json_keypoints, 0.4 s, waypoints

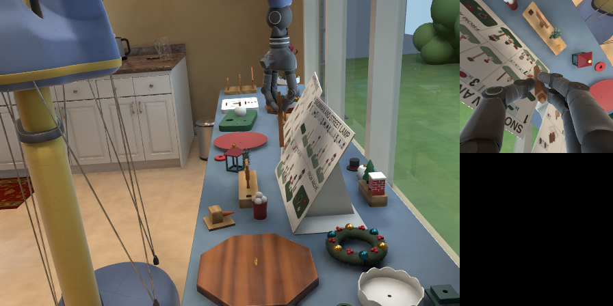R 539 -566 264, 0 0 -100, -22 97 0, 2, tips 0 -13 176, 15 11 177, -15 12 178. Base. Camera -183 -1573 570, 43 83 -35, 87 -49 -8
{"arm": {"points": [539.7, -566.1, 384.1, 541.6, -576.4, 264.0, 536.7, -554.9, 264.1], "thumb": [0.0, -12.7, 175.7], "index": [15.2, 11.4, 177.3], "middle": [-15.2, 12.4, 177.7]}, "base": [0.0, 0.0, 0.000]}

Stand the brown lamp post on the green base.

{"arm": {"points": [611.4, -469.0, 410.8, 613.4, -478.0, 290.8, 609.4, -458.4, 290.9], "thumb": [0.0, 3.7, 167.7], "index": [15.2, -2.0, 171.8], "middle": [-15.2, -0.5, 171.9]}, "base": [0.1, 0.0, 0.000]}
